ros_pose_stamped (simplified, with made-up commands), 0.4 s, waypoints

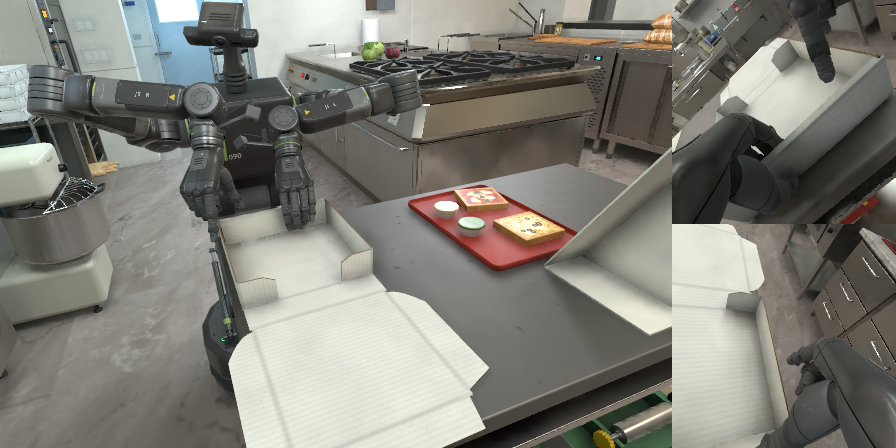R 557 -118 930, 3 19 -98, 82 -56 -9, 71, tips 15 -12 123, 15 104 124, 6 44 74, -10 40 66, -22 39 60. L 502 18 870, 14 -2 -99, -98 16 -14, 15, tips 16 -37 123, 21 -68 125, 4 -66 125, -12 -63 121, -28 -85 109. Base. Camera 1316 -151 1279, -84 28 -46, 35 94 -6
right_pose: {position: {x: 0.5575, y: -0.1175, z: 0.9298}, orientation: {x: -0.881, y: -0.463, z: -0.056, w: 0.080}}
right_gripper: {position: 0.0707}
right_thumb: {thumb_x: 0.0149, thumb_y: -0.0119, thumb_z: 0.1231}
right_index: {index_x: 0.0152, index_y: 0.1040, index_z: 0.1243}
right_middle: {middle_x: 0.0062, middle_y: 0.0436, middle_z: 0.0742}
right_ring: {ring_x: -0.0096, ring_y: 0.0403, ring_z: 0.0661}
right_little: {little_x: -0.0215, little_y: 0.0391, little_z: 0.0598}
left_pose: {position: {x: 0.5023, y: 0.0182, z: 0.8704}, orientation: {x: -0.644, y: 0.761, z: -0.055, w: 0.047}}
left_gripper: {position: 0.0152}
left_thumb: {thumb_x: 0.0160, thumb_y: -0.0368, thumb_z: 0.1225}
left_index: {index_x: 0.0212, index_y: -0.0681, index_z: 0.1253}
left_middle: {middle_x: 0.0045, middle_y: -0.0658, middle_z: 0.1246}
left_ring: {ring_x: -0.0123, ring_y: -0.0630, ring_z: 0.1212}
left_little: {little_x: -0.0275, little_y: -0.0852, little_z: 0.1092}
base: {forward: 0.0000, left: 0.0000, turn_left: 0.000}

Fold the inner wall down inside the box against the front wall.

right_pose: {position: {x: 0.5574, y: -0.1175, z: 0.9297}, orientation: {x: -0.881, y: -0.463, z: -0.056, w: 0.080}}
right_gripper: {position: 0.0705}
right_thumb: {thumb_x: 0.0141, thumb_y: -0.0113, thumb_z: 0.1230}
right_index: {index_x: 0.0152, index_y: 0.1057, index_z: 0.1235}
right_middle: {middle_x: 0.0062, middle_y: 0.0438, middle_z: 0.0742}
right_ring: {ring_x: -0.0096, ring_y: 0.0402, ring_z: 0.0659}
right_little: {little_x: -0.0211, little_y: 0.0391, little_z: 0.0595}
left_pose: {position: {x: 0.5012, y: 0.0175, z: 0.8708}, orientation: {x: -0.641, y: 0.763, z: -0.065, w: 0.054}}
left_gripper: {position: 0.0000}
left_thumb: {thumb_x: 0.0176, thumb_y: -0.0587, thumb_z: 0.1135}
left_index: {index_x: 0.0204, index_y: -0.0493, index_z: 0.1193}
left_middle: {middle_x: 0.0045, middle_y: -0.0570, middle_z: 0.1216}
left_ring: {ring_x: -0.0123, ring_y: -0.0600, ring_z: 0.1201}
left_little: {little_x: -0.0275, little_y: -0.0834, little_z: 0.1092}
base: {forward: -0.0001, left: 0.0000, turn_left: 0.000}
